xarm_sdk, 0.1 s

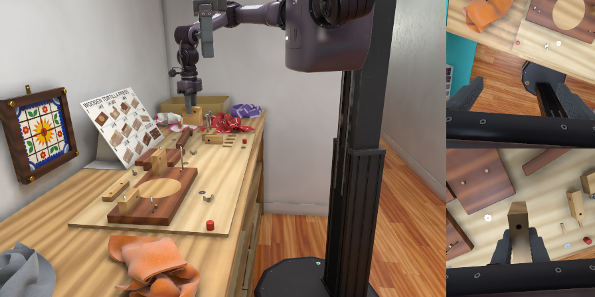R 470 -249 1023, 1 -1 -100, -55 -83 0, 24. L 414 307 1262, 0 0 -100, 0 -100 0, 110. Base. Camera 439 1011 1279, -7 -94 -32, -100 9 -4
right.set_servo_cartesian([469.5, -249.0, 1022.8, 179.9, -0.4, -33.5])
right.set_gripper_position(183)
left.set_servo_cartesian([413.7, 306.6, 1262.3, -179.9, 0.1, 0.0])
left.set_gripper_position(850)
base.move(0.0, 0.0, 0.0)

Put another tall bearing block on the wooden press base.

right.set_servo_cartesian([479.0, -199.0, 1031.3, 180.0, -0.2, -47.3])
right.set_gripper_position(3)
left.set_servo_cartesian([413.4, 306.7, 1262.1, -179.9, 0.1, 0.0])
base.move(-0.1, -0.1, 0.0)
